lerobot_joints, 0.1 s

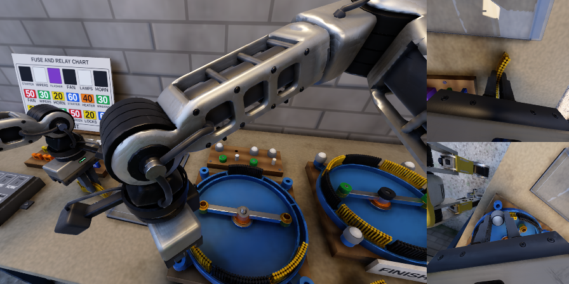R joints 111 10 -99 121 -75 75 -6, 261 20 137, 0 0 -100, 92 40 0, 28. L joints 92 44 -106 85 -87 76 -81, 501 244 37, 0 0 -100, -85 53 0, 8. Torso joints 410. Base. Camera 124 -17 445, 76 -16 -63, -20 -98 0
{"right_j1.pos": 110.7, "right_j2.pos": 9.6, "right_j3.pos": -99.3, "right_j4.pos": 121.3, "right_j5.pos": -75.2, "right_j6.pos": 74.8, "right_j7.pos": -5.6, "right_grip.pos": 25, "left_j1.pos": 91.9, "left_j2.pos": 43.5, "left_j3.pos": -106.0, "left_j4.pos": 85.4, "left_j5.pos": -87.2, "left_j6.pos": 75.7, "left_j7.pos": -81.0, "left_grip.pos": 7, "t1.pos": 410.5, "forward.pos": 0.0, "left.pos": 0.0, "turn_left.pos": 0.0}

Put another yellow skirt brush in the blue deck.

{"right_j1.pos": 110.3, "right_j2.pos": 9.4, "right_j3.pos": -99.8, "right_j4.pos": 121.2, "right_j5.pos": -75.9, "right_j6.pos": 74.4, "right_j7.pos": -5.4, "right_grip.pos": 0, "left_j1.pos": 91.9, "left_j2.pos": 43.5, "left_j3.pos": -106.0, "left_j4.pos": 85.4, "left_j5.pos": -87.2, "left_j6.pos": 75.7, "left_j7.pos": -81.0, "left_grip.pos": 0, "t1.pos": 410.4, "forward.pos": 0.0, "left.pos": 0.0, "turn_left.pos": 0.0}
